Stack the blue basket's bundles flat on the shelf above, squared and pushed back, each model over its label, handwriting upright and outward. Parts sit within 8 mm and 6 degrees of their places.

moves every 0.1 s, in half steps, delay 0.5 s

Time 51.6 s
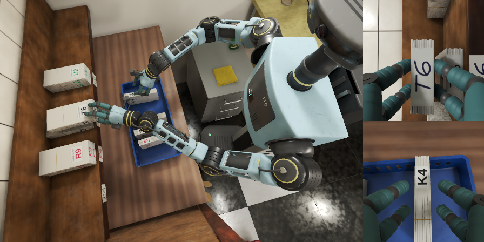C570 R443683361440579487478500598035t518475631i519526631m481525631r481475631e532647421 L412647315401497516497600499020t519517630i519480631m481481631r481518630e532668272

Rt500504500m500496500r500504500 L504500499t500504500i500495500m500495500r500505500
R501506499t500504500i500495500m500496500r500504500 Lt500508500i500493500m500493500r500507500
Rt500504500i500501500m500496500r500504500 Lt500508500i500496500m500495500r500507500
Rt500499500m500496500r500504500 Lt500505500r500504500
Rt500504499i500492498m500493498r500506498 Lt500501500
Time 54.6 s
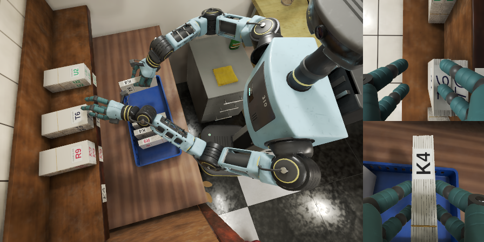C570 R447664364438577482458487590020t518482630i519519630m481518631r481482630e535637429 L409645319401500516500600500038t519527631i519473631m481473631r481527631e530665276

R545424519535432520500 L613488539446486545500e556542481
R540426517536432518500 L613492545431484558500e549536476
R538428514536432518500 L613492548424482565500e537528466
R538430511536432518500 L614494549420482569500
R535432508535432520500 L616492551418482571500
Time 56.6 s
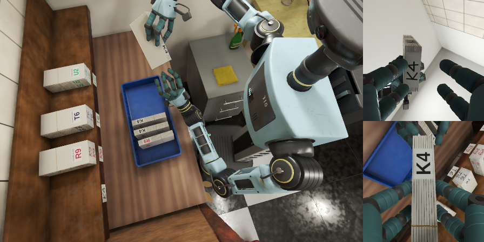C570 R475613372462582456467444424020t518482630i519519630m481518631r481482630e539616436 L483637351449435556467454417038t519527631i519473631m481473631r481527631e544677251

hold
hold
hold
L498492504
L494484514501500499500t500496501i500505500m500505500r500494500
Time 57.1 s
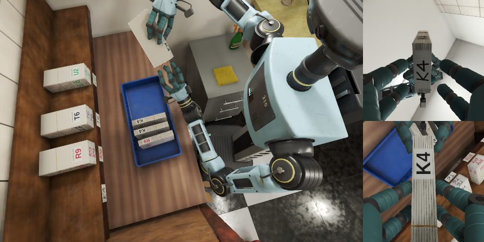C570 R476612372463583457472446421020t518482630i519518630m481518631r481482630e539616436 L483634355453436561472446421038t519527631i519473631m481473631r481527631e542676253

L485472525503502497500
L480464532502502496500t500495500i500505500m500505500r500494500
R503496497 L484470526t500494500i500505500m500505500r500494500
L490478515t500494500i500505500m500505500r500494500
R503494497 L497488506t500495500i500505500m500505500r500499500
Rt500516494i500473487m500473487r500525488 L500490500t500496498i500507498m500506498r500492497
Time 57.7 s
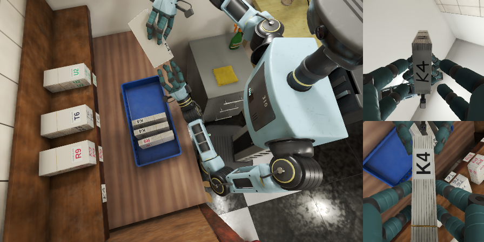C570 R476612372463582457472446421020t518482630i519518630m481518631r481482630e539616436 L482632356453436560472446421034t519525631i519475631m481475631r481524631e541676255

R503496494t500506498i500490497m500490497r500509497 L501490499t500487494i500521491m500520492r500478491
R503496494t500499500i500501500m500501500r500499500 L500490500t500478490i500532483m500532484r500467483
R503496494t500497500i500503500m500503500r500497500 Lt500477489i500535481m500535481r500465480
R504494496t500496500i500504500m500504500r500496500 L501492499m500534481
R511488498 L501492499
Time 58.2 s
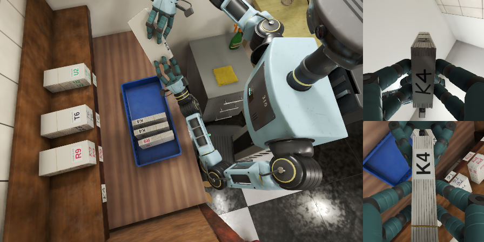C570 R476611373463582457472446421020t518482630i519518630m481518631r481482630e538616435 L480628360452436560470447421024t519520632i519480631m481480631r481520632e539675259

R521474502 L503492497
R542454510i500502500m500502500r500499500 Li500534481
R556438516t500499500i500502500m500502500r500499500 L504496496503500500500
R555442515499500499500m500502500r500498500 L500496486509500497500
R538464506497504497500t500498500 L494496467517500492500
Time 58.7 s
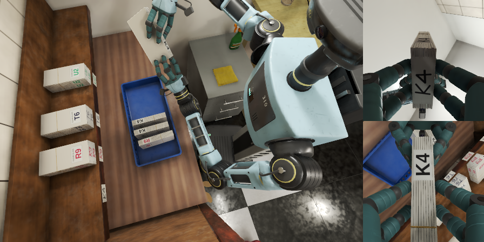C570 R476611372463582457472446421028t518478630i519522631m481522631r481477630e538615435 L479627361452436561470447421020t519518630i519481631m481481631r481518631e539675259

R512508486490520490500i500501500 L480496429533502483500e516506479
R487552466484538482500 L466496390552504474500e524508467
R465600442471562472500 L456496356569506466500e531512460
R453634423462582465500 L452496337579506462500e537514460
R445656412455596460500t500500501 L450494326585506459500e542518466
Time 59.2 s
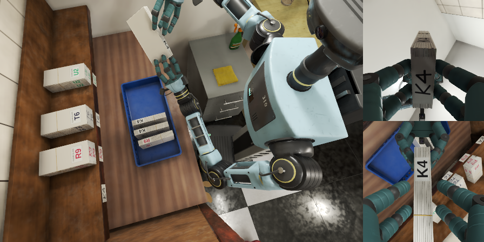C570 R484602375463582457472446421032t518476630i519525631m481525631r481475630e540612436 L479626360452436559469449420020t519518630i519481631m481481631r481518631e539675259

R444662407452602457500 L447494323586506458500e546518470
R444662405452604457500 L448494321586506458500e549518476
R447660405451604456500 L448494321586506458500e550516483
R450656402452606457500r500500501 L448492321586506458500
R451652403452606457500 L447492320586506458500
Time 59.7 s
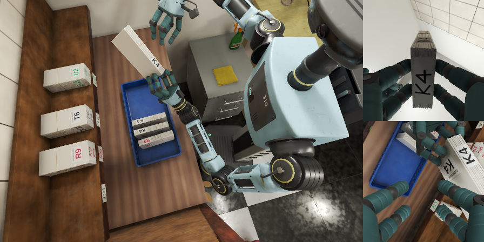C570 R479616366461582457439442446035t518474630i519525631m481525631r481475631e540618436 L472625336439429535460490409020t519518630i519481631m481481631r481518631e546678251

R453646402452606457500 L447492320586506458500
R454642404451606459500 L448492318588506456500
R458636405452604460500 L448490318588506456500e500500500
R462626412456598462500 L450492323586506458500e477490484
R471600428463580469500 L449502334579506462500e463482466
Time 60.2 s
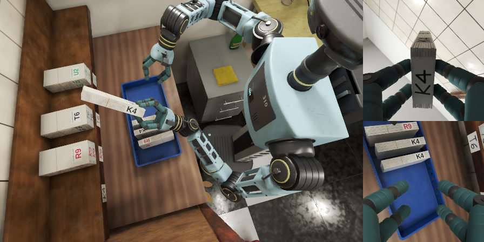C570 R467648348457581461410461520035t518474631i519525631m481525631r481474631e531630428 L460624300420440499462552423020t519518630i519481631m481481631r481517630e555681247

R478574447474558478500 L446520351569506466500
R490542469483534488500 L442556385552504474500
R495520486 L439590420533502483500
L439620453517502492500
L442630472509500497500
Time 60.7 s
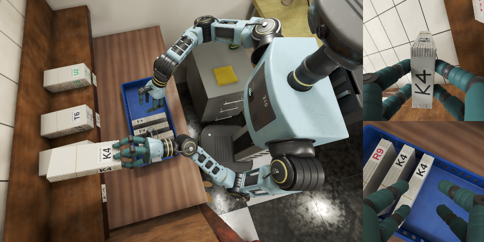C570 R458675330455583466442502581035t518474631i519525631m481525631r481474631e523645410 L449624264406475476482594469020t519518630i519481631m481481631r481517630e556680246

L452614484t500479491i500535480m500535480r500466481
L466586493
L482550498
hold
hold
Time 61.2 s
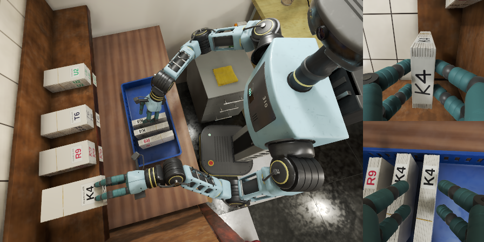C570 R456683325455583467460514590035t518474631i519525631m481525631r481474631e522649406 L436639244403496475496600498020t519518630i519481631m481481631r481517630e555680244

hold
L503500500
hold
hold
hold
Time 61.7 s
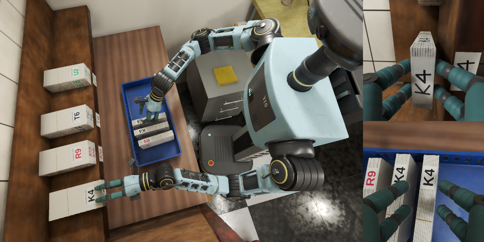C570 R455683325455583467460514590035t518474631i519525631m481525631r481474631e522649406 L431653242403496474497600499020t519518630i519481631m481481631r481517630e556681248

R503498503 L503496503
L503496503499500501500
hold
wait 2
R503504500500502500500 L503504500
R503512500 L503510500
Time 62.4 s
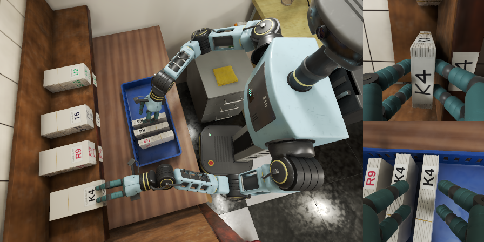C570 R455683325455583467460514590035t518474631i519525631m481525631r481474631e522649406 L431654242403497474497600499020t519518630i519481631m481481631r481517630e556681248

R503526500 L503520500503500500500
R504536502 L504526499t500484494i500527487m500527487r500474488
R503536503 L504524499501500499500t500495499i500510497m500510497r500491497
R503534509 Lt500501500i500499500m500499500r500501500
R498536515 Lt500503500i500497500m500497500r500503500
R496540520500502500500 L507500502t500504500i500495500m500495500r500504500
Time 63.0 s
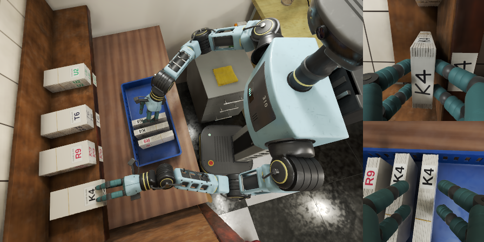C570 R455684325455583467460514591035t518474631i519525631m481525631r481474631e523650406 L431655243403496474497600499020t519518630i519481631m481481631r481517630e556681249

R501538516500510500500 L518500505t500507500i500494500m500494500r500507500
R505526506500516500500 L529498508t500507500r500508500
R508516500500520500500r500500499 L536492510t500504500r500505500e524504488
R509506497500518500500t500506499i500496500m500495500r500506499 L535482508500500497500m500499500r500502500e519502482
R506500497500514500500t500506500r500501500 L525466507
